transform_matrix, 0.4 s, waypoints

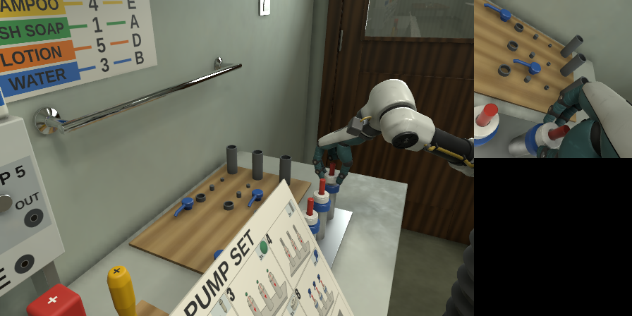R 338 -337 131, 0 0 -100, 61 -79 0, 25, tips 15 25 124, 23 65 125, 6 65 125, -10 43 56, -22 42 51. Base. Camera 626 331 515, -9 -90 -43, -99 11 -3
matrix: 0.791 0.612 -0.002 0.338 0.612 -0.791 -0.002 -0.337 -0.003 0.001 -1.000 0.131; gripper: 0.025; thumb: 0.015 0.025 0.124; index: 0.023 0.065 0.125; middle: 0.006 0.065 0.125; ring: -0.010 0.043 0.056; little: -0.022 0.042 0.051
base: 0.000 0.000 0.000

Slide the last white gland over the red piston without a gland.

matrix: 0.791 0.612 0.000 0.337 0.612 -0.791 -0.002 -0.337 -0.001 0.002 -1.000 0.132; gripper: 0.010; thumb: 0.016 0.031 0.123; index: 0.023 0.062 0.124; middle: 0.006 0.061 0.124; little: -0.021 0.040 0.052
base: 0.000 0.000 -0.001
